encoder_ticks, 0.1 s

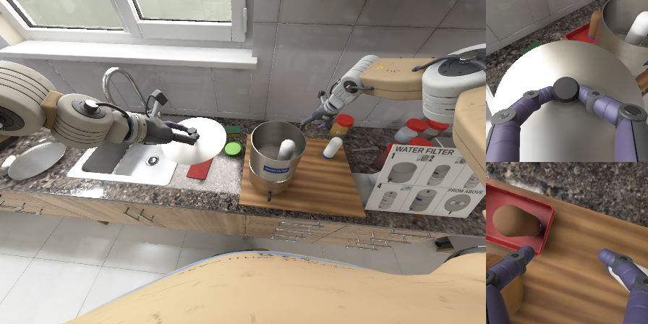R joints 95 27 -131 51 -41 18 -145, 593 -377 209, 33 4 -94, 4 -100 -3, 72, tips 0 -45 145, 0 43 146. L joints 79 42 -68 124 -64 -24 -156, 447 100 371, 51 -54 -67, -72 -69 0, 20, tips 0 17 145, 0 -19 145. Torso joints 708. Base. Head -7 54. Camera 89 -9 708, 58 -7 -82, -12 -99 0
3129,2356,553,2625,1578,2258,397,72,0,-45,145,0,43,146,2943,2527,1270,3458,1324,1773,277,20,0,17,145,0,-19,145,708,0,0,2048,1970,2666

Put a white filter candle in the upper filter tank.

3134,2400,552,2616,1530,2260,446,72,0,-45,145,0,44,146,2944,2527,1270,3459,1323,1773,278,5,0,-10,131,0,23,119,709,0,0,2048,1970,2666
